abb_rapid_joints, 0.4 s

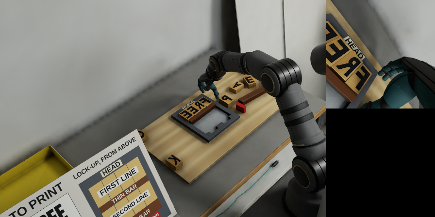R joints 16 36 1 83 -5 31 -13, 591 -149 63, -15 -18 -97, 99 -5 -14, 60, tips 13 3 104, 18 76 105, 3 75 105. Torso joints 521. Base. Camera -239 719 1082, 59 -45 -67, -67 -74 -9
MoveAbsJ [15.8,36.2,0.7,82.7,-5.1,30.7,-12.9], vmax, fine, tool0;
g_MoveTo 59.5;
Set_thumb [12.5,3.3,104.4];
Set_index [17.6,75.8,105.2];
Set_middle [3.2,75.0,105.2];
Set_torso [521.4];
Set_base [0.0,0.0,0.0];

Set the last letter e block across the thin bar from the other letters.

MoveAbsJ [34.7,39.6,3.8,77.4,6.2,28.9,-18.7], vmax, fine, tool0;
g_MoveTo 59.7;
Set_thumb [12.5,2.9,104.4];
Set_index [17.6,75.0,105.1];
Set_middle [3.2,75.3,105.2];
